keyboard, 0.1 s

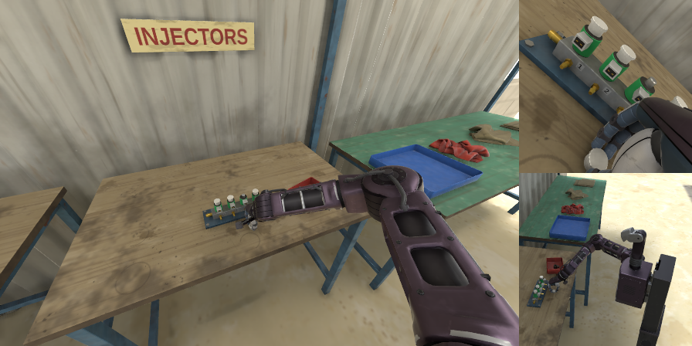R -26 523 414, 0 100 0, -36 0 93, 16, tips 12 23 104, 21 51 105, 5 52 105, -8 34 51, -18 33 46. Base. Camera 1390, 0 59 81, 100 0 0

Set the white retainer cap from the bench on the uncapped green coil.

> r2 x15 thumb 1 1 0 ring 0 0 -1 little 0 1 -1
